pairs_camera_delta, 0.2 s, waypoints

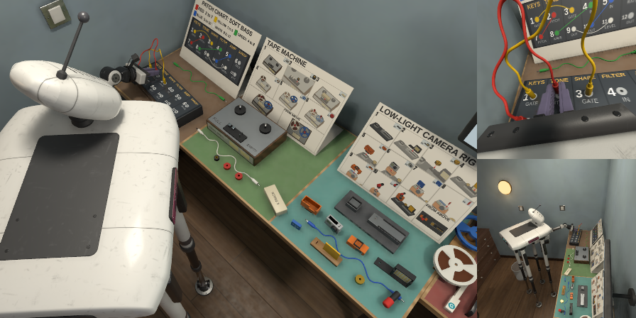R -374 -392 1559, 62 -27 74, 73 55 -40, 10. Base. Camera 1129, -1 -58 -82

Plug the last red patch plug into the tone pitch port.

position x=+0 y=+9 z=+13 rotation rx=-0.2 ry=+0.0 rz=-0.1 grip=-10 | base forward=+0 left=+0 turn_left=+0.0
